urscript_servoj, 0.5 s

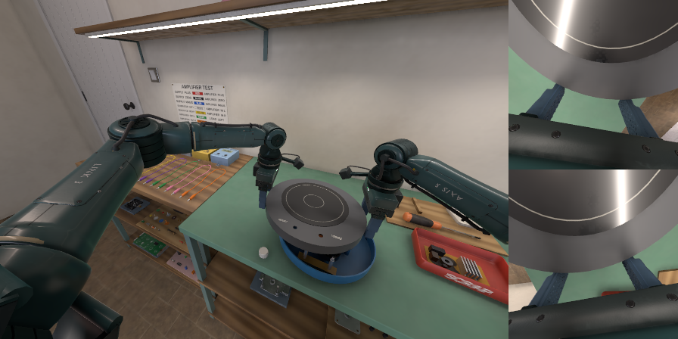R joints 80 26 -71 77 -103 103 -41, 542 -147 108, -2 -3 -100, 100 -1 -2, 80. L joints 101 28 -104 78 100 -85 -39, 539 150 116, -1 4 -100, -100 -4 0, 80. Torso joints 329. Base. Camera 114 31 480, 80 30 -51, 35 -94 0
servoj([1.3935, 0.4512, -1.2428, 1.3395, -1.7932, 1.8050, -0.7174]) # right
rq_move(70) # right
servoj([1.7661, 0.4803, -1.8162, 1.3696, 1.7516, -1.4893, -0.6755]) # left
rq_move(69) # left
set_torso([0.329])
set_base([0.000, 0.000, 0.0000])

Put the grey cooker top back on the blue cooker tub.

servoj([1.3949, 0.4358, -1.2364, 1.3482, -1.7836, 1.7921, -0.7052]) # right
servoj([1.7661, 0.4701, -1.8018, 1.3794, 1.7661, -1.4731, -0.6774]) # left
rq_move(70) # left
set_base([-0.009, -0.008, -0.0517])
